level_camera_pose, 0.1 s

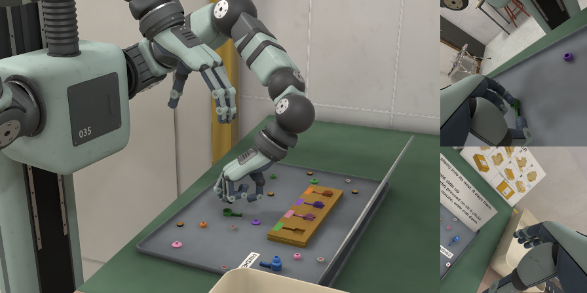R -30 271 846, 0 100 0, 84 0 -55, 81, tips 13 -10 103, 18 89 104, 3 90 105, -11 90 102. L 32 526 1049, 1 100 1, 99 -1 12, 14, tips 14 -21 90, 14 -58 92, 5 -36 62, -8 -34 55. Base. Camera 549, 0 36 93, 100 1 0
R492568461500600500584500445081t500500500i500500500m500500500r500500500 L508632512501600501599499512014t500500500i500500500m500500500r500500500 B500500500

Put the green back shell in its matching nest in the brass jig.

L506632511500600501600500495014
